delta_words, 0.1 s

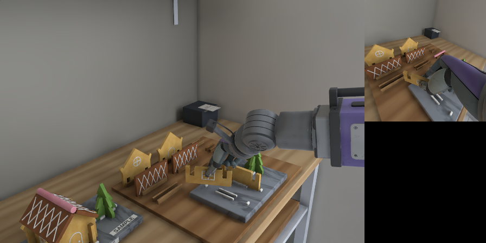R 62 404 677, -48 87 9, 20 0 98, 0, tips 15 40 123, 16 59 122, 7 33 71, -8 28 64, -17 31 56. Base. Camera 506, -1 37 93, 100 2 0

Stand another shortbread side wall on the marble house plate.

R right 17 down 2 near 5 cw 10 open 1t501513495i501491497m500500499r500500498l501500501
